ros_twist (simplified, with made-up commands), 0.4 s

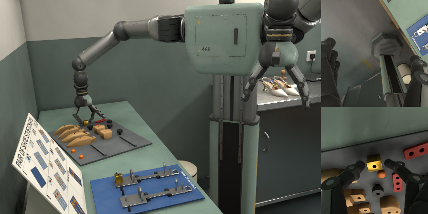R 83 -764 888, 0 0 -100, -82 58 0, 34, tips 0 -26 145, 23 103 129, 0 25 147, -23 99 132. L 498 255 1208, 0 0 -100, 0 -100 0, 126, tips 0 76 145, 23 -74 147, 0 -74 147, -23 -74 147. Base. Camera 1325 354 1429, -85 -45 -29, -45 89 -4

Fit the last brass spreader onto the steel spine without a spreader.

right_twist: {linear: {x: 0.000, y: -0.001, z: 0.000}, angular: {x: 0.00, y: 0.00, z: 0.00}}
right_gripper: {position: 0.008}
right_thumb: {thumb_x: 0.000, thumb_y: 0.015, thumb_z: 0.000}
right_index: {index_x: 0.000, index_y: 0.000, index_z: 0.000}
right_middle: {middle_x: 0.000, middle_y: -0.017, middle_z: 0.000}
right_ring: {ring_x: 0.000, ring_y: 0.000, ring_z: 0.000}
left_twist: {linear: {x: 0.000, y: 0.000, z: 0.000}, angular: {x: 0.00, y: 0.00, z: 0.00}}
left_gripper: {position: 0.126}
left_thumb: {thumb_x: 0.000, thumb_y: 0.000, thumb_z: 0.000}
left_index: {index_x: 0.000, index_y: 0.000, index_z: 0.000}
left_middle: {middle_x: 0.000, middle_y: 0.000, middle_z: 0.000}
left_ring: {ring_x: 0.000, ring_y: 0.000, ring_z: 0.000}
cmd_vel: {linear: {x: 0.000, y: 0.000}, angular: {z: 0.000}}
